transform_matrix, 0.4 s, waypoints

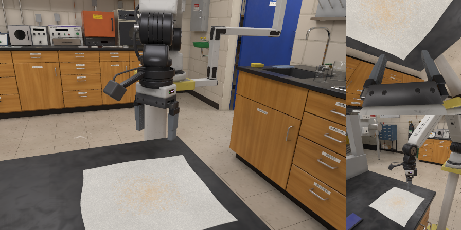R 508 -178 1001, 0 0 -100, -82 -58 0, 68. Camera 937 -325 1194, -87 37 -34, 38 92 4
matrix: 0.577 -0.816 -0.001 0.508 -0.816 -0.577 0.002 -0.178 -0.002 0.000 -1.000 1.001; gripper: 0.068

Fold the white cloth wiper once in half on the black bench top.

matrix: 0.120 -0.993 -0.004 0.535 -0.993 -0.120 -0.004 -0.208 0.003 0.005 -1.000 0.965
